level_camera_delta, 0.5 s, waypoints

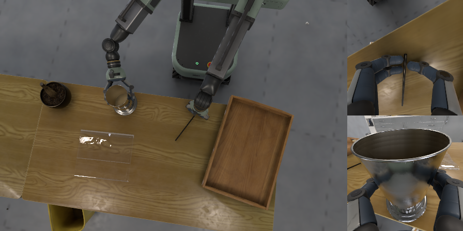R -273 1080 245, 13 34 -93, -99 0 -14, 95, tips 0 -57 146, 12 53 147, -12 56 147. L 90 1170 195, -3 100 -4, 79 0 -61, 7, tips 0 13 129, 12 -12 131, -12 -12 131. Camera 1922, -2 99 15, 100 2 0

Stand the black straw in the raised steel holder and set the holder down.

R500500500500500500480t500534497i500473498m500473499 L500500500500500500493t500497499i500505499m500505499
